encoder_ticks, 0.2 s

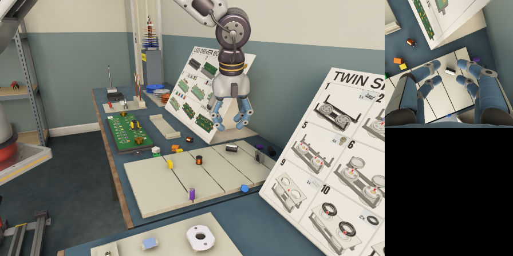R joints 66 40 89 18 49 -12, 613 -560 95, 24 3 -97, 40 -91 7, 31, tips 18 -23 146, 18 24 147, -18 23 146, -18 -23 147. Torso joints 361. Base. Camera -45 -692 339, 87 32 -37, 35 -94 0
2799,2501,3055,2256,2607,1914,31,18,-23,146,18,24,147,-18,23,146,-18,-23,147,361,0,0,2048

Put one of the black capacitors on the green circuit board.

2777,2504,3050,2175,2617,1774,31,18,-23,147,18,23,147,-18,23,146,-18,-23,147,361,0,0,2048
